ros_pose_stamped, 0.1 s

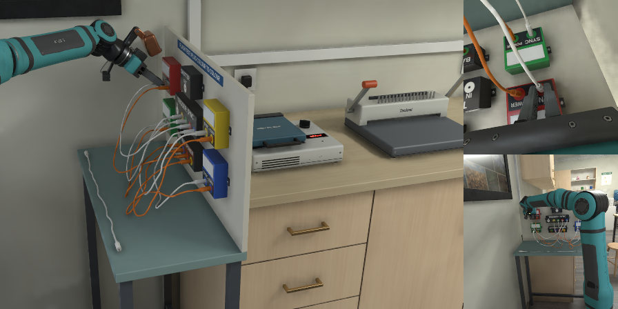R 806 69 258, 67 -38 -64, 49 87 0, 12. Base. Camera -421 -1255 797, 71 58 -40, 65 -76 3
pose: {position: {x: 0.8056, y: 0.0690, z: 0.2575}, orientation: {x: 0.231, y: 0.875, z: -0.108, w: 0.412}}
gripper: {position: 0.0123}
base: {forward: 0.0000, left: 0.0000, turn_left: 0.000}

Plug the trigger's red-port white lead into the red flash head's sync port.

pose: {position: {x: 0.8054, y: 0.0693, z: 0.2583}, orientation: {x: 0.234, y: 0.876, z: -0.109, w: 0.407}}
gripper: {position: 0.0256}
